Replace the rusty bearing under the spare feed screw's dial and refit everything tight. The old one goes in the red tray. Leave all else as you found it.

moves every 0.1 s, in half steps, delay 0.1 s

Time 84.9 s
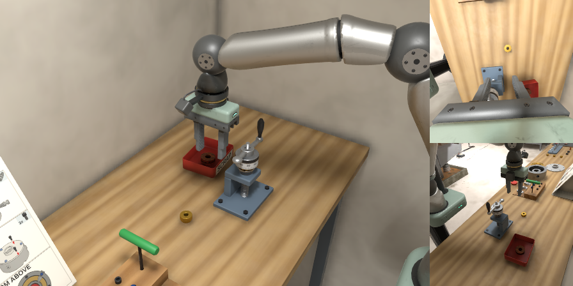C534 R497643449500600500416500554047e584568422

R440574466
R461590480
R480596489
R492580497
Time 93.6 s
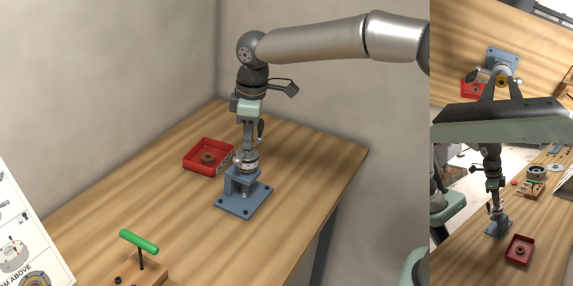C534 R521643462500600500482500402029e592562411

R502498499500494500500
R502500499500474500500
R500500500500448500500
R500500500500418500500
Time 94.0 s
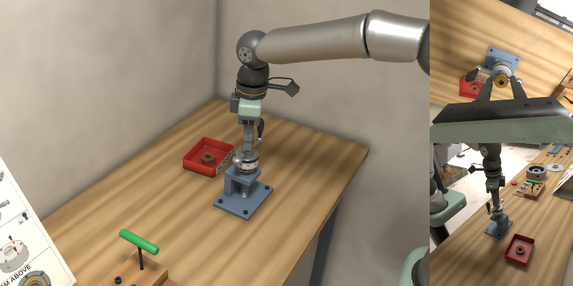C534 R521643462500600500491500400040e593562411

R500500500500398500500
R500500500500390500500
R500500500500388500500
R500500500500388500500
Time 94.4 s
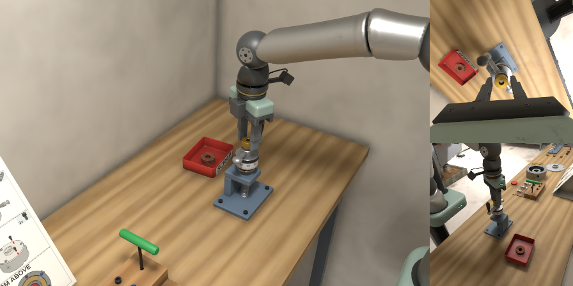C534 R521643462500600500558500419040e594562413

R500500500500388500500
R500500500500388500500
R500500500499388498500
R500500500499386498500
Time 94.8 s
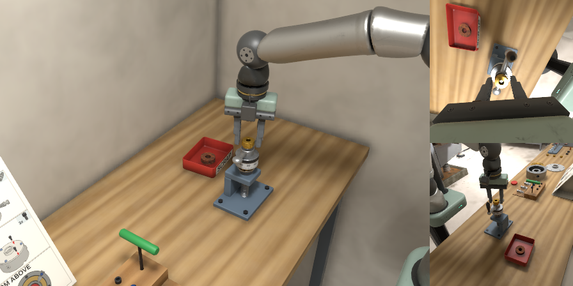C534 R521643462500600500600500490040e596562416

R500500500500386500500
R500500500500388500500
R500500500500388500500
R500500500500388500500
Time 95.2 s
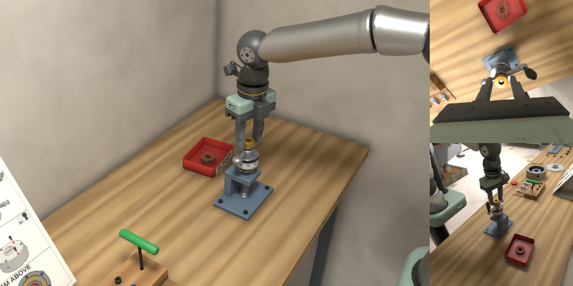C534 R521643462500600500572500569040e597562418

R500500500500388500500
R498502501500388500500
R501500502500388500500
R502498499500388500500
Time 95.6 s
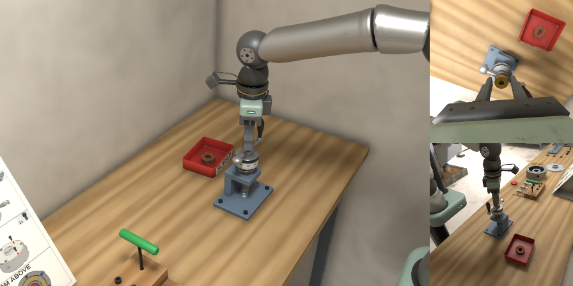C534 R521643462500600500496500600040e598562420

R500500500500388500500
R500502500500388500500
R500500500500388500500
R500500500502388499500
